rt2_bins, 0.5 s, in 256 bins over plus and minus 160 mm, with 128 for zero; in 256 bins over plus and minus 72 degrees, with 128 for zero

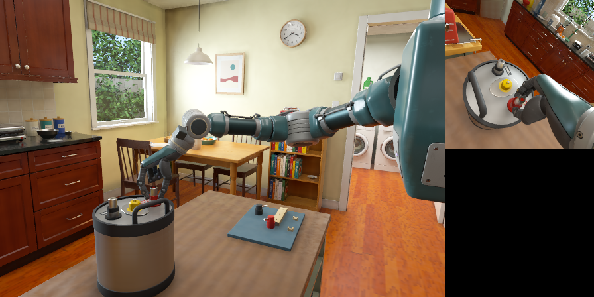R 648 -40 1039, -6 13 -99, 91 41 0, 18, tips 14 30 124, 23 64 125, 6 63 125, -10 41 57, -21 41 52. Base. Camera 147 522 1310, 46 -87 -19, -88 -47 2

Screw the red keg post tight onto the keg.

0 128 128 128 129 128 104 203 127 117 131 129 133 129 128 134 130 128 128 129 128 128 128 128 128 128
